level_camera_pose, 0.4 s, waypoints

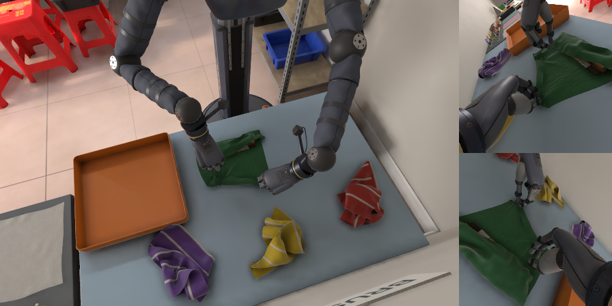R -74 802 375, -4 99 11, 51 11 -85, 5, tips 15 37 124, 24 58 125, 6 57 125, -10 40 65, -21 39 59. L 109 826 310, -4 99 12, 96 0 29, 0, tips 20 -53 122, 23 -69 125, 6 -55 124, -10 -43 56, -22 -42 50. Base. Camera 847, -3 89 45, 100 3 0
R482700344496599511551511415005t500500500i500500500m500500500r500500500l500500500 L527706328496599512596500529000t500500500i500500500m500500500r500500500l500500500 B500500500

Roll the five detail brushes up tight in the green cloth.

R481704345496599513541514410008t500498501i500501500m500501500r500500501 Lt497493497i500503499m500505497l501501501
